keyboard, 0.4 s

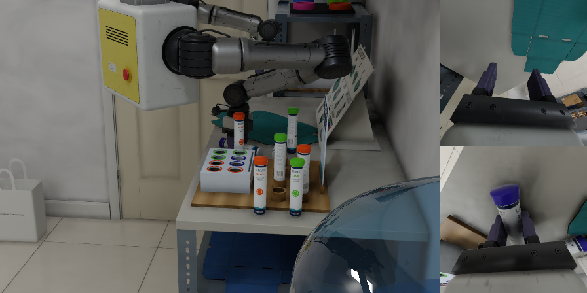R 52 650 1818, -1 100 1, 60 0 80, 29. L 173 525 2254, -4 100 -3, -82 -5 -57, 59. Base. Camera 1528, 0 34 94, 100 0 0

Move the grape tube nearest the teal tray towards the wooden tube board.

R> z23
